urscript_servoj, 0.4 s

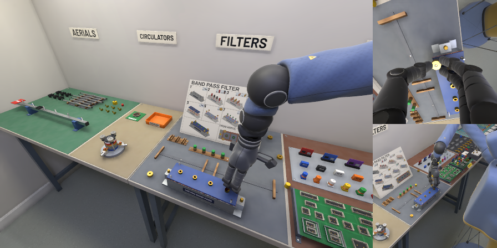R joints 117 25 -107 132 -70 14 40, 536 -25 88, 1 1 -100, -91 41 0, 14, tips 0 -17 174, 15 19 177, -15 22 179. Torso joints 595. Camera 140 24 577, 78 27 -57, 32 -95 0
servoj([2.0370, 0.4315, -1.8624, 2.2953, -1.2210, 0.2440, 0.6957])
rq_move(231)
set_thumb([0.000, -0.017, 0.174])
set_index([0.015, 0.019, 0.177])
set_middle([-0.015, 0.022, 0.179])
set_torso([0.595])

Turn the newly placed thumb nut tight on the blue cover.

servoj([2.0227, 0.4350, -1.8639, 2.2735, -1.2150, 0.2740, 0.6823])
rq_move(229)
set_thumb([0.000, -0.020, 0.176])
set_index([0.015, 0.020, 0.177])
set_middle([-0.015, 0.018, 0.179])
